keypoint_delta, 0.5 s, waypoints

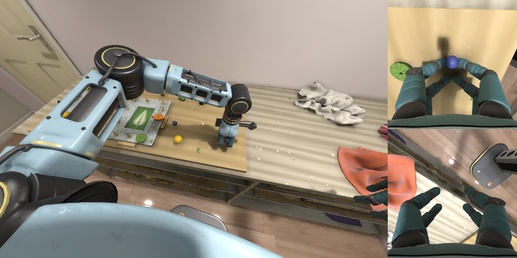R 460 373 50, 0 100 0, -91 0 -42, 42, tips 19 -29 131, 19 29 131, -19 29 131, -19 -29 131. L 127 470 291, 0 100 0, -18 0 -98, 19, tips 18 17 130, 19 -18 130, -19 -10 128, -19 10 128. Base. Head 18 53. Camera 1342, 0 80 60, 100 0 0

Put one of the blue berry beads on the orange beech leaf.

R500500500504500501496500498t500499500i500500500m500500500r500500500 L452456518504501515495501486t500493498i500510497m500501499r500499500
